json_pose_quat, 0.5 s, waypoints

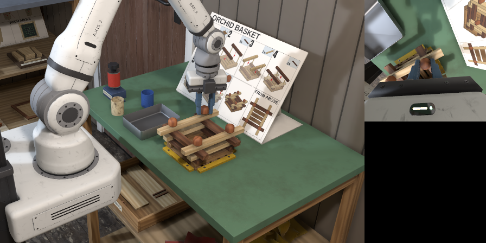R 499 -14 95, 0 0 -100, 90 -43 0, 25. Base. Camera -320 -975 828, 52 68 -53, 81 -59 3
{"arm": {"position": [0.499, -0.014, 0.095], "rotation": [0.001, 0.845, 0.535, -0.003], "gripper": 0.025}, "base": [0.000, 0.000, 0.000]}

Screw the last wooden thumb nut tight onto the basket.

{"arm": {"position": [0.500, -0.013, 0.093], "rotation": [0.003, 0.999, -0.048, -0.001], "gripper": 0.000}, "base": [0.001, 0.000, 0.000]}
